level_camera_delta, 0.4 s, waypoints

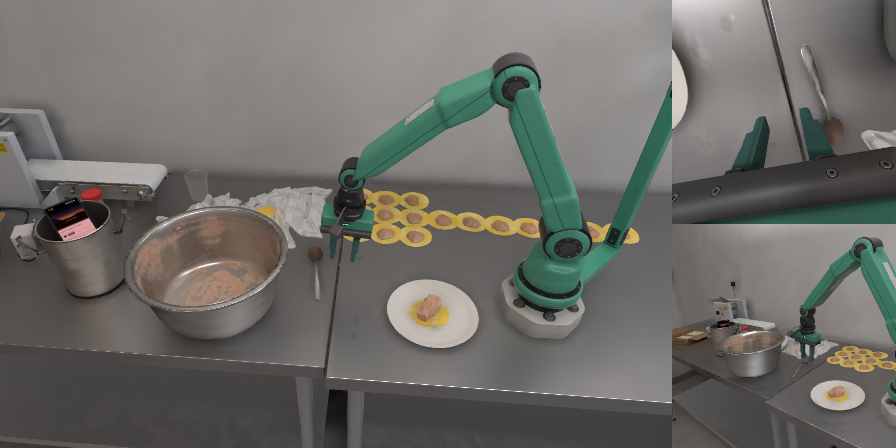R 12 732 843, -9 100 2, -99 -10 10, 36. Camera 822, 0 61 79, 100 1 0

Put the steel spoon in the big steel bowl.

R428540542504479503500
